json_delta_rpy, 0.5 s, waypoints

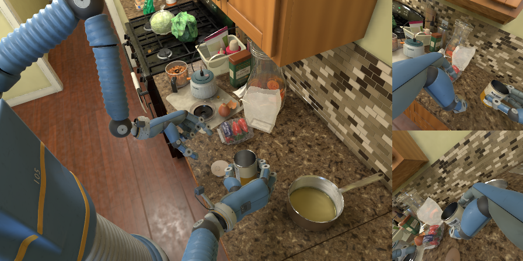R 777 -104 1055, 33 85 -40, 94 -34 6, 72, tips 27 24 198, 37 121 200, 7 122 199, -22 120 193. L 665 67 1068, 52 -58 -62, -74 -67 0, 66, tips 26 -12 198, 27 -138 200, 11 -70 120, -18 -64 106. Camera 525 -594 1914, 13 65 -75, 93 -34 -13

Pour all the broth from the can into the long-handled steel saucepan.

{"right": {"position": {"x": -4.0, "y": 0.6, "z": -70.3}, "rotation": {"roll": 6.5, "pitch": 1.6, "yaw": 3.2}, "grip": 0.37, "thumb": {"thumb_x": 2.6, "thumb_y": 41.2, "thumb_z": -8.1}, "index": {"index_x": -0.4, "index_y": -25.8, "index_z": -5.1}, "middle": {"middle_x": 0.2, "middle_y": -9.5, "middle_z": -2.1}, "ring": {"ring_x": 0.2, "ring_y": -4.3, "ring_z": -0.7}}, "left": {"position": {"x": -0.1, "y": 0.1, "z": 0.0}, "thumb": {"thumb_x": -0.2, "thumb_y": -0.3, "thumb_z": 0.0}, "middle": {"middle_x": 0.5, "middle_y": 0.4, "middle_z": 0.2}, "ring": {"ring_x": 0.0, "ring_y": -0.7, "ring_z": -0.4}}}
